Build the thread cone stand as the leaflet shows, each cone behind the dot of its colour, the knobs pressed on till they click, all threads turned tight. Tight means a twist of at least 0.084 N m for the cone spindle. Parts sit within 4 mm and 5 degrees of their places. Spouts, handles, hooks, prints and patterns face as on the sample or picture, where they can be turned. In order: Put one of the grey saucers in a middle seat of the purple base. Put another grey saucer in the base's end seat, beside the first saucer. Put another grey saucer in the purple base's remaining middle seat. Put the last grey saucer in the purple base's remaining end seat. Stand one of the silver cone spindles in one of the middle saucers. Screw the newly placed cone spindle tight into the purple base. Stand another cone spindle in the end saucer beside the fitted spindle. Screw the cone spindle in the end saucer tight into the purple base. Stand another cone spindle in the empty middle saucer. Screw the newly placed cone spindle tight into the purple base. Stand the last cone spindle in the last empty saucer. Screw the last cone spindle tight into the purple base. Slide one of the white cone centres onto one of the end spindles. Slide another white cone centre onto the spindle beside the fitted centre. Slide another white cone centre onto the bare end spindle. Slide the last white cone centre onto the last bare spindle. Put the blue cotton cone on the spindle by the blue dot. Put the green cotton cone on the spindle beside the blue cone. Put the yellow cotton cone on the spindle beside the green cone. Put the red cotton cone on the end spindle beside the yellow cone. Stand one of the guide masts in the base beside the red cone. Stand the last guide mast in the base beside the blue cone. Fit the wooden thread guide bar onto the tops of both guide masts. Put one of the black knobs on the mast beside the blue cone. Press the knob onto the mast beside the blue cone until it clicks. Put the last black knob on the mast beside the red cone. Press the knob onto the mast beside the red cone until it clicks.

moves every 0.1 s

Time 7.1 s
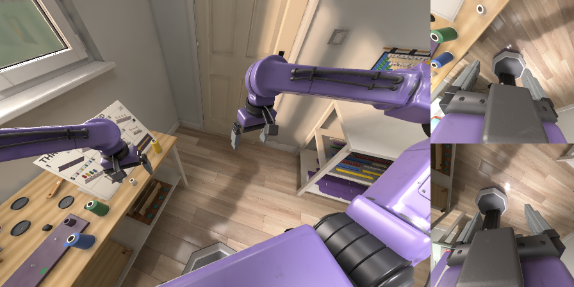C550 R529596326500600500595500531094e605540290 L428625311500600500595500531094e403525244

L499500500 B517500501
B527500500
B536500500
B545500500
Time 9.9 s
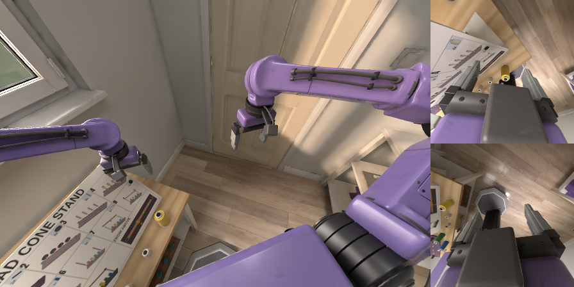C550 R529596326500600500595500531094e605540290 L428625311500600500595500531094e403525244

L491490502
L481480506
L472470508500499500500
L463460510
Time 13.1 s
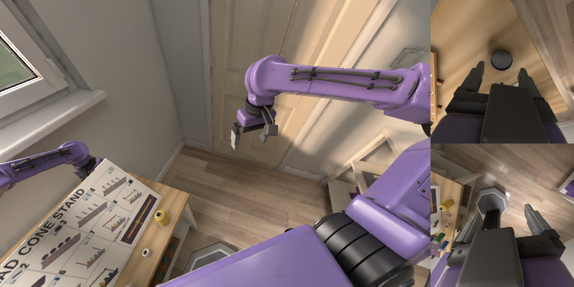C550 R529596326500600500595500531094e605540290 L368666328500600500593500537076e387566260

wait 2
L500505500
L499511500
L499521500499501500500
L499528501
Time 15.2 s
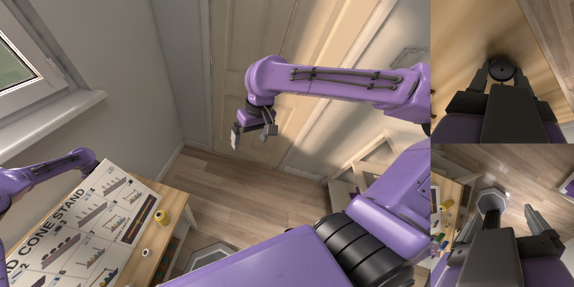C550 R529596326500600500595500531094e605540290 L367677328500600500593500536057e388573263

L500455499
L501442499e494464484
L501435499e495463481
L500431500
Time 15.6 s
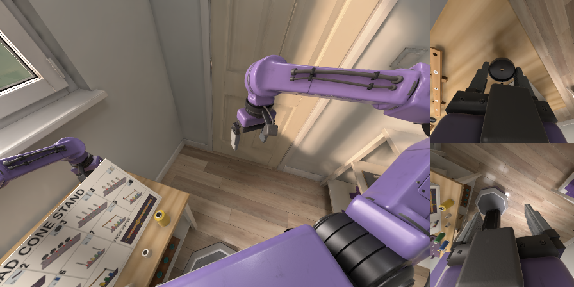C550 R529596326500600500595500531094e605540290 L367662328500600500593500536057e387562258

L500430500
L500429500
L500429499
L500429499e504473485
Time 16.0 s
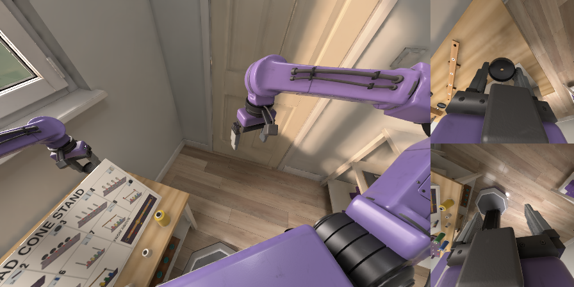C550 R529596326500600500595500531094e605540290 L367635328500600500593500536057e387550252

L502429499
L508431496
L516435491
L529445484
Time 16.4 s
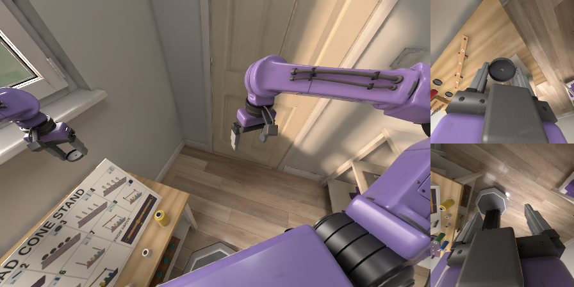C550 R529596326500600500595500531094e605540290 L370612327500600500593500536057e389541247

L542457477e507469469
L553473471e506472466
L558486468e506476466
L561496467e507479469
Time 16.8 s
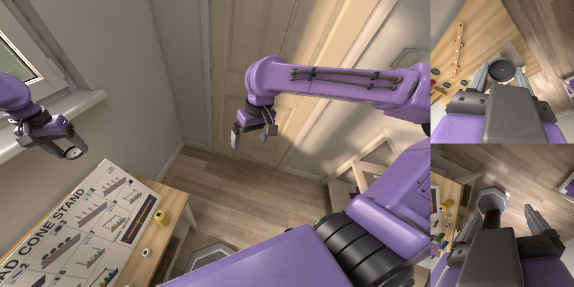C550 R529596326500600500595500531094e605540290 L385601319499600500593501536057e392531236

L562501467e508481472
L562508467e509483476
L561516467e509486481
L557527469e508490489
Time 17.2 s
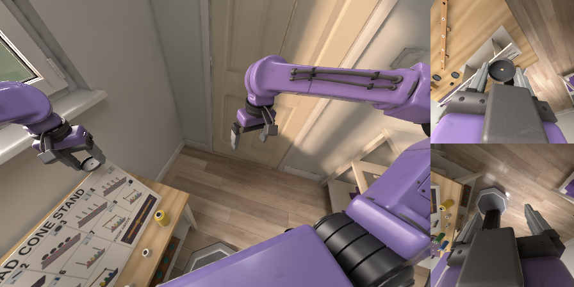C550 R529596326500600500595500531094e605540290 L405603308499600500593501536057e395525228

L551538472e507494498
L544548476e505498508
L538555479e505501516
L534559482e506503524
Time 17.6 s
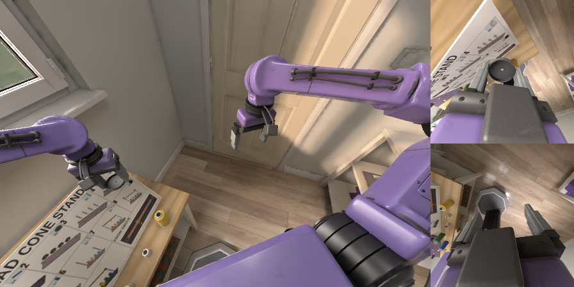C550 R529596326500600500595500531094e605540290 L421617299499600499593501536057e397523229

L531561483e509505531
L528558485e511506534
L525553486e513506535
L519541489e512506529
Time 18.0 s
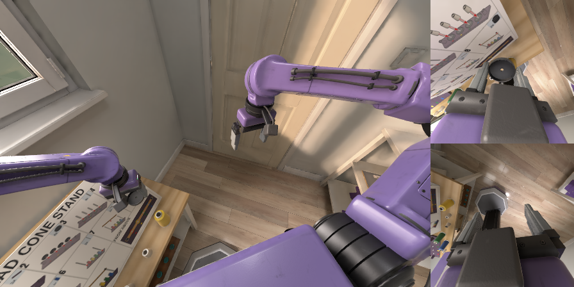C550 R529596326500600500595500531094e605540290 L431636294499600499593501536057e401525240

L514528492
L507515496
L503506498
hold
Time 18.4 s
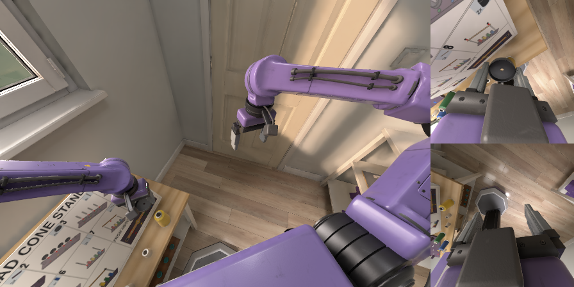C550 R529596326500600500595500531094e605540290 L434644292500600499593500536057e403526246

hold
L500500500
hold
B500500497
B500500487
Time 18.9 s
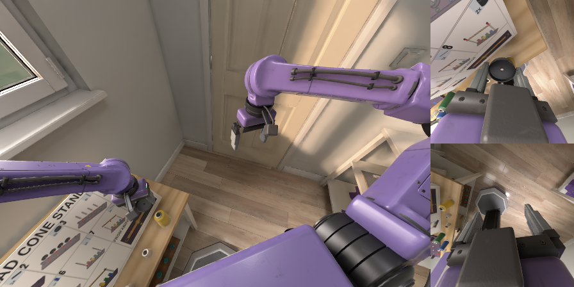C550 R529596326500600500595500531094e605540291 L434644292500600500593500536057e404526245

B500500472
B500500457
R503500500 L502500501 B500500445
B500500436
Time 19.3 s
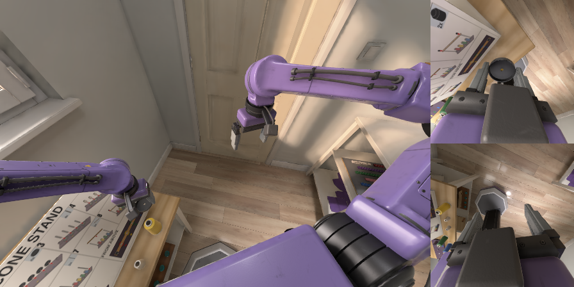C550 R529596326500600500595500531094e603540293 L434644292500600500593500536057e403526243

B500500430
L501499500 B500500426
B500500425
B500500428
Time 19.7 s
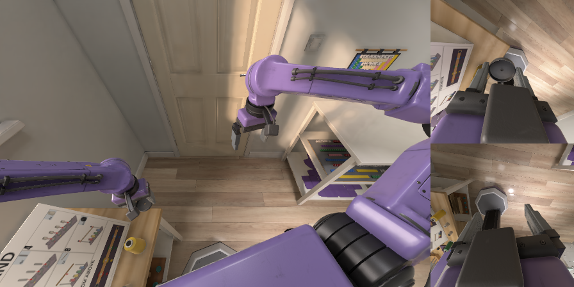C550 R529596326500600500595500531094e603540293 L435644292500600499593500536057e403526243

B500500434
B500500443
B500500454
B500500467
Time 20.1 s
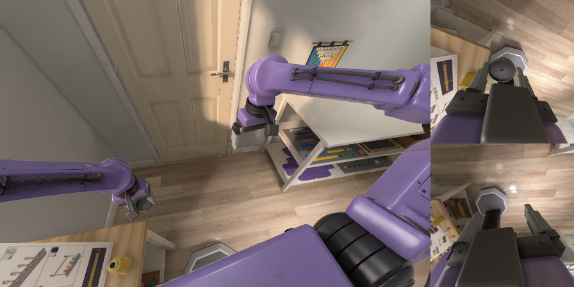C550 R529596326500600500595500531094e604540291 L434644292500600499593500536057e403526245

L498500499 B500500482
R498500500 B498500494
B493500500
B484500501
